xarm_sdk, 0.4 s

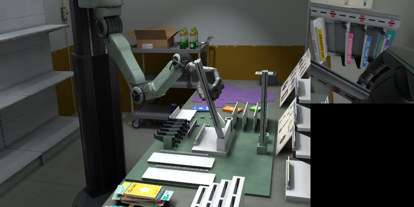R 842 -1 270, 63 -63 -45, 76 63 19, 17, tips 20 37 148, 27 73 151, 5 73 150, -16 72 145. Base. Camera 1916 -996 705, -79 54 -30, 58 81 -5
arm.set_servo_cartesian([842.3, -0.8, 270.4, 157.6, 60.9, 109.8])
arm.set_gripper_position(122)
arm.move_thumb(19.7, 37.3, 148.3)
arm.move_index(27.1, 73.1, 150.6)
arm.move_middle(5.0, 72.8, 149.7)
arm.move_ring(-15.9, 71.8, 145.3)
base.move(0.0, 0.0, 0.0)

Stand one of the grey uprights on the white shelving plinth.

arm.set_servo_cartesian([844.7, 20.6, 269.0, 166.7, 67.2, 117.0])
arm.set_gripper_position(14)
arm.move_thumb(19.3, 56.5, 142.3)
arm.move_index(26.7, 59.5, 146.2)
arm.move_middle(5.4, 68.1, 147.4)
arm.move_ring(-16.1, 70.1, 145.1)
